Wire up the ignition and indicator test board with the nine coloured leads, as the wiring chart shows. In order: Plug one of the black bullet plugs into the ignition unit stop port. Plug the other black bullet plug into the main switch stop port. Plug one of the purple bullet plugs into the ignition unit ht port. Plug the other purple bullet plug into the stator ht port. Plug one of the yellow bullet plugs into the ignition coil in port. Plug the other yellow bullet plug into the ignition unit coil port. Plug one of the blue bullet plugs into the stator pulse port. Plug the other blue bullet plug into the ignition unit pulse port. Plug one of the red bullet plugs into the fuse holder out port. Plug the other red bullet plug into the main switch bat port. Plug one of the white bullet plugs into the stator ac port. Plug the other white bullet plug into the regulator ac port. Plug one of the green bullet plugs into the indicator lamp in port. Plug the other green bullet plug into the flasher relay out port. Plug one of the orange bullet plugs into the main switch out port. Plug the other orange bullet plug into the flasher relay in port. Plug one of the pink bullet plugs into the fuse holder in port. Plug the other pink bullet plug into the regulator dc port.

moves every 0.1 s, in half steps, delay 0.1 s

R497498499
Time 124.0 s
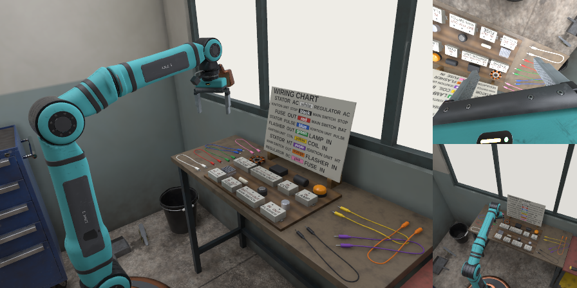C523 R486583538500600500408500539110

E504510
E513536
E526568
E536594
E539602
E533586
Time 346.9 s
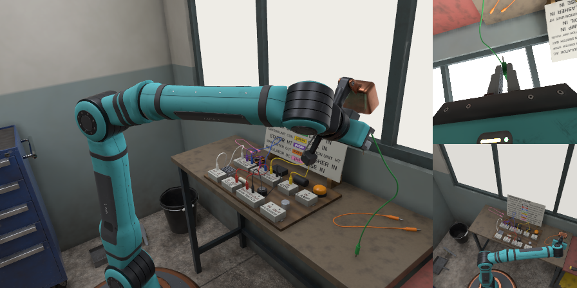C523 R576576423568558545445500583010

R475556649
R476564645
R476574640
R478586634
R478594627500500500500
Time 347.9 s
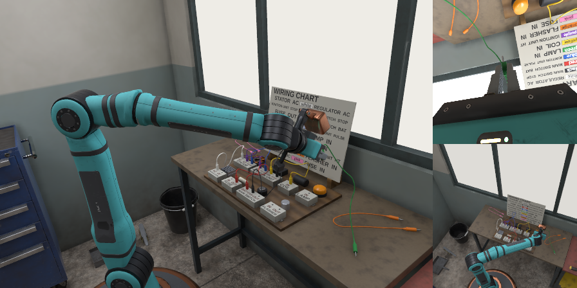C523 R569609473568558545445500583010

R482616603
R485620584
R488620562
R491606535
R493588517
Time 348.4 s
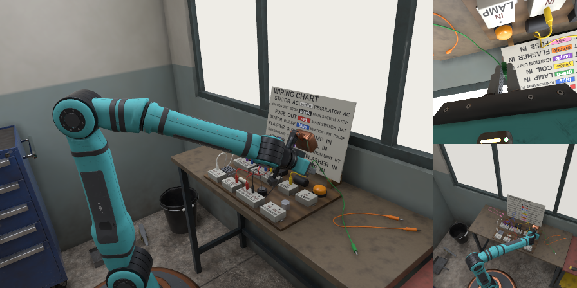C523 R567631488568558545445500583010

R495556504
R496530499
hold
hold
hold
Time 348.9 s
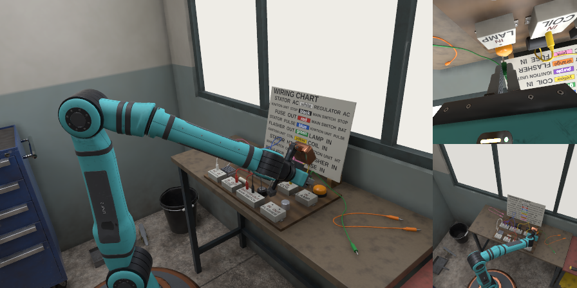C523 R567639489568558545445500583010

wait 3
R499496502
hold
hold
R497498501
hold
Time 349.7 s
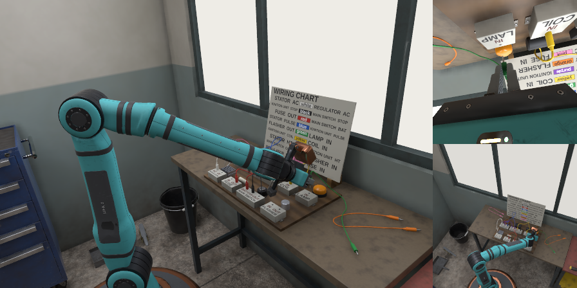C523 R567639489568558545445500583010

hold
R493508496
R490520493501500498500
R490526493
R493528496
R496524499
R497524501
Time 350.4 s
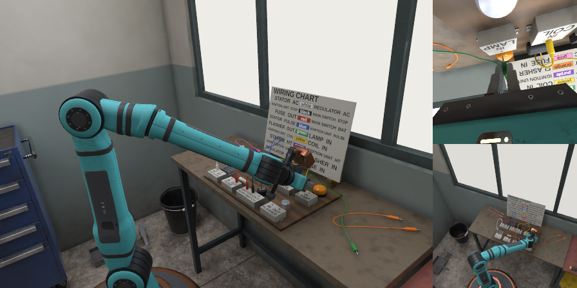C523 R566643489568557545445500583010

R496524499
R497522498
R498524499
R498524499
R498520499
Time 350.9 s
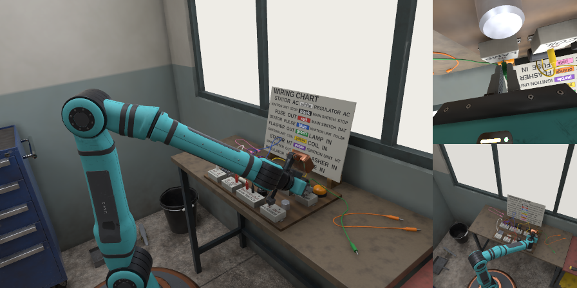C523 R566647489569556546445500583010

R498516499
R498502499
R498496499
hold
hold
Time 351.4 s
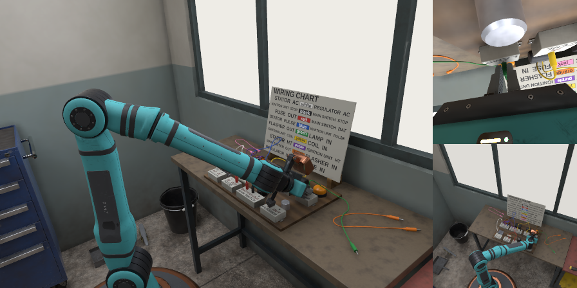C523 R566648489569556546445500583010

hold
hold
R498496499500500500510
hold
hold
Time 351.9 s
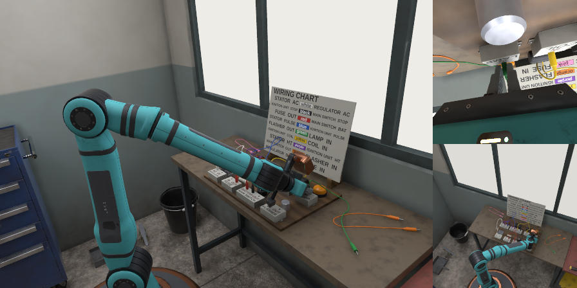C523 R566648489568557546445500583020

hold
R494492498
R482472491
R470446480
R471414471498496503500
R479396467493490507500
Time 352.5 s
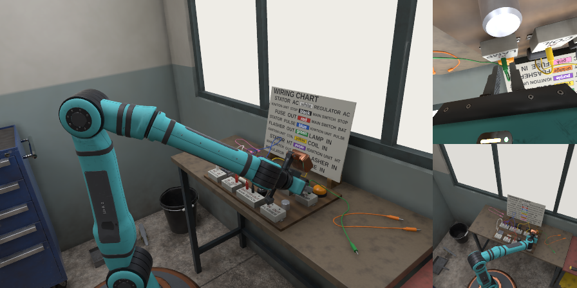C523 R564644487568557546445500583020

R496412459487482515500
R508442450481474524540
R515472442476468530540
R518490435474466530540
R516496435471466531537
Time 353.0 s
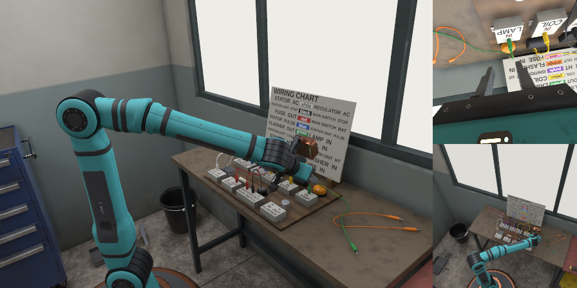C523 R564631478552571548432500573061

R517500434471466528500
R517500435469466528500
R517500436469466525500
R517500436466466525500
R517498437467466522500
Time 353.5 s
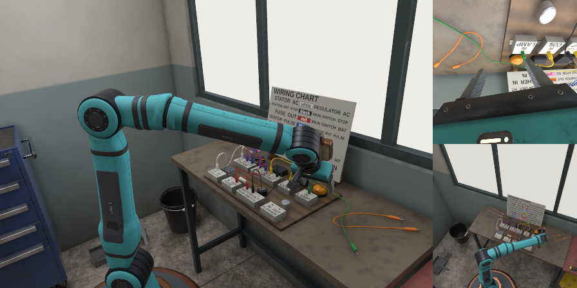C523 R567631467531585543419500558079

R517498437463464520500
R517498437464464518500
R518498437463464516500
R519498439463466516500
R519496439461466515500
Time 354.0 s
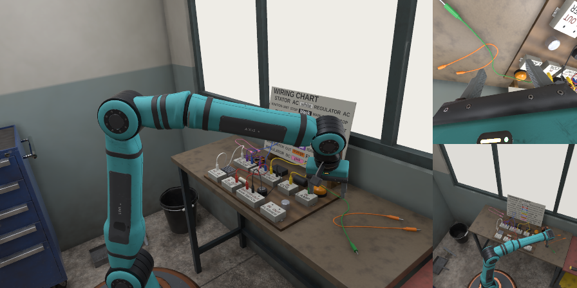C523 R571631456511596526408500539079

R519496439460466513500
R517496439459464510500
R517496437460464507500
R516494438460464506500
R516494438460466506500
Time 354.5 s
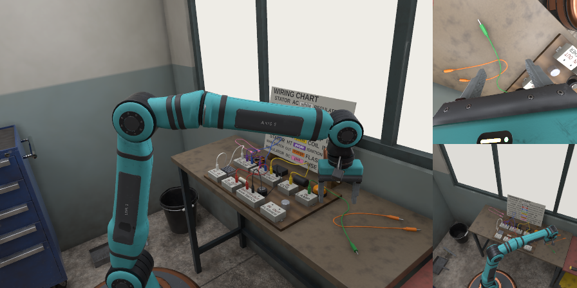C523 R575631444501600503401500517079

R517492439458466504500
R516492438458466502500
R517492439458466498500
R517490438460466496500
R516490438460466495500
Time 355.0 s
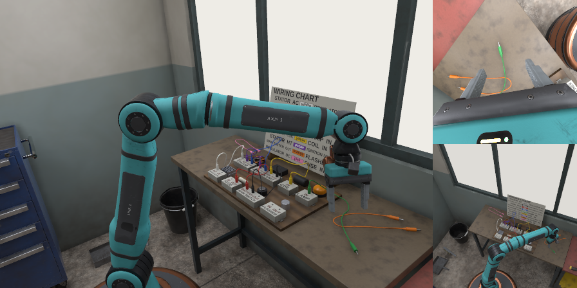C523 R578631433501597477400500494079

R514490443462468495500
R511492457472476495500
R506494475
hold
hold
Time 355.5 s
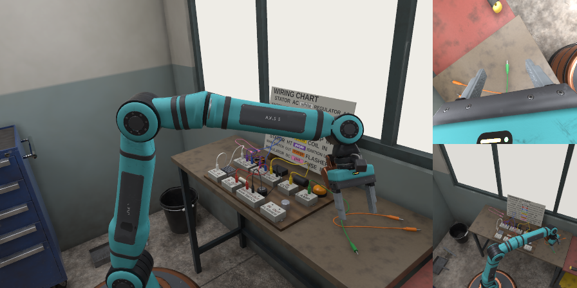C523 R581629424509591459402500478079

hold
hold
R497534503492508498460
R499570506482518498460
R500604510476526497460
R502616513472528497478
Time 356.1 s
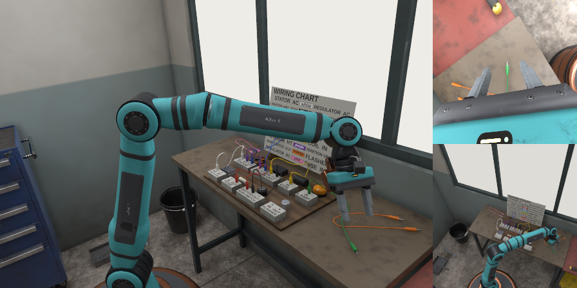C523 R581635425508589455402500482037

R500614510476526496500
R499604508480520498500
R497582506
R498562502
R496536502
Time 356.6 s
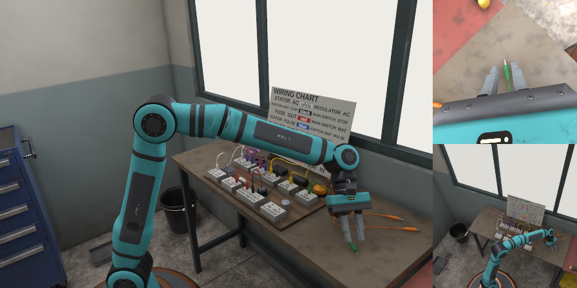C523 R582655426502582442400500496026

R498518500500502500500
hold
R498500500500500500474
hold
hold
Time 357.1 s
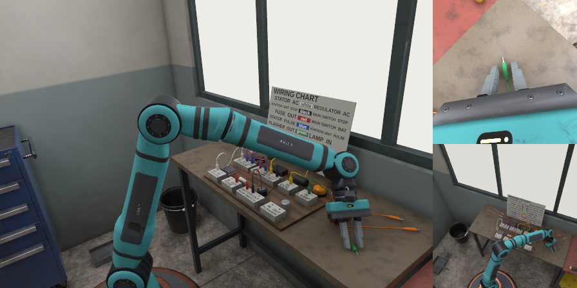C523 R582659427501581442400500497023

hold
R498494500
R498486500
R498472502
R498454506
R498442508
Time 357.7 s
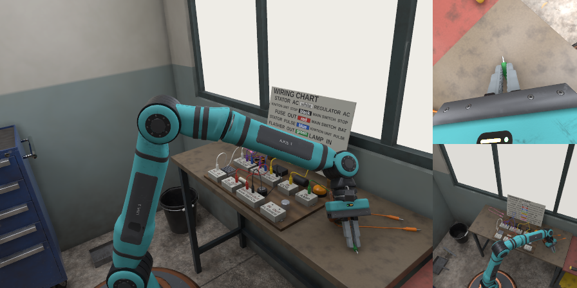C523 R581657427501581442400499497009

R498452508
hold
R498484502
hold
hold
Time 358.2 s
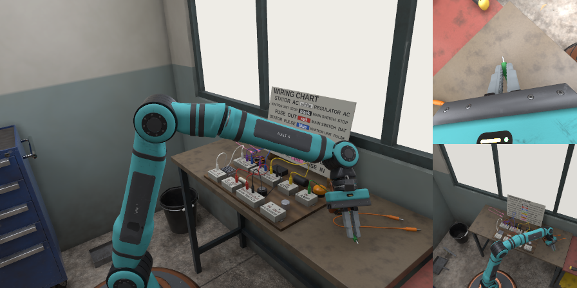C523 R581650428501581442400499497009

hold
R494472504504504500500
R488450508510508500500
R477446517520514499500
R468460525530520499500
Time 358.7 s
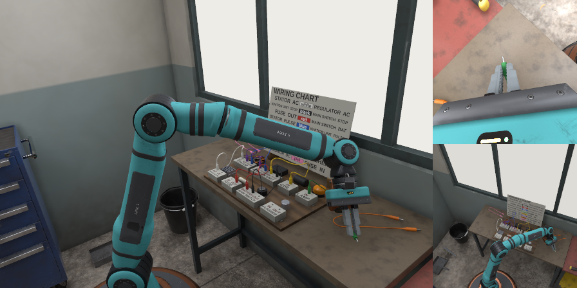C523 R581646429500583444400499499009

R460478534538524498500
R457490537542526497500
R456492539544528496500
R455492538546530494500
R455492540545530492500
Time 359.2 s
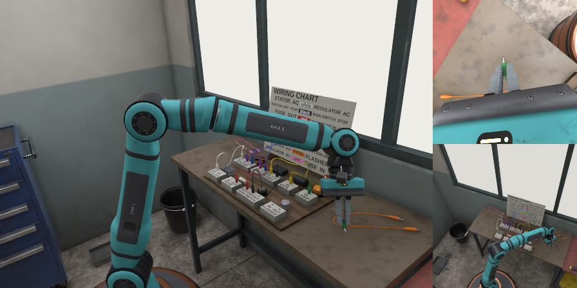C523 R574643435495594465401500514009

R454494540545528491500
R453492540545528489500
R454490540544528485500
R455490540543530484500
R455488537543530482500
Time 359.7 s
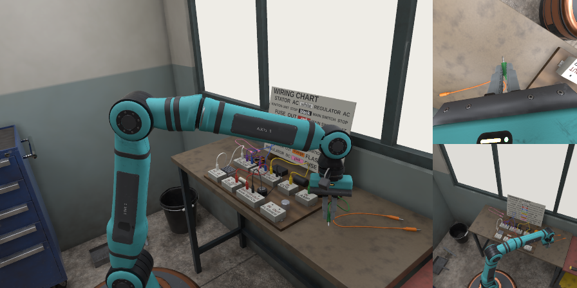C523 R567642442497600491405500531009

R454488538541528483500
R453488539540528481500
R454488539539528480500
R454488538540528478500
R455486538539528476500
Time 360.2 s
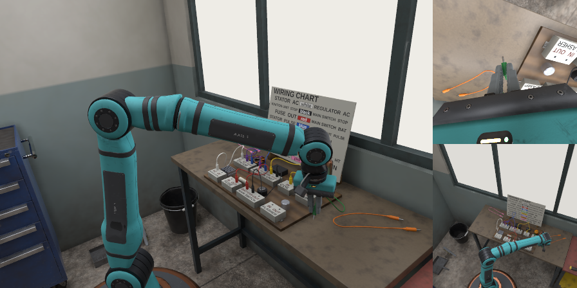C523 R558641449509598517412500548009

R452486537539528475500
R454486539535528473500
R453486537534530472500
R454486539534530469500
R455488539534528469500
